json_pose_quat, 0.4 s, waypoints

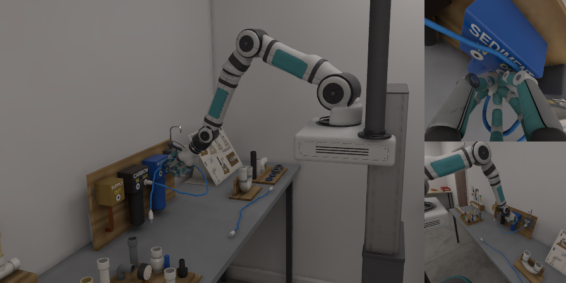R 755 -118 194, 71 -7 -70, -23 -96 -14, 10, tips 0 -15 146, 18 -5 144, 7 8 145, -4 13 144, -18 -5 146. Base. Camera -101 1436 711, 39 -90 -22, -92 -39 -4
{"arm": {"position": [0.755, -0.118, 0.194], "rotation": [0.018, -0.912, 0.135, -0.388], "gripper": 0.010, "thumb": [0.000, -0.015, 0.146], "index": [0.018, -0.005, 0.144], "middle": [0.007, 0.008, 0.145], "ring": [-0.004, 0.013, 0.144], "little": [-0.018, -0.005, 0.146]}, "base": [0.000, 0.000, 0.000]}

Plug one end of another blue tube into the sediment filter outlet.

{"arm": {"position": [0.761, -0.118, 0.196], "rotation": [0.018, -0.907, 0.134, -0.398], "gripper": 0.000, "thumb": [0.000, 0.000, 0.138], "index": [0.002, -0.001, 0.135], "middle": [-0.006, -0.008, 0.132], "ring": [0.002, -0.003, 0.134], "little": [0.001, 0.000, 0.134]}}
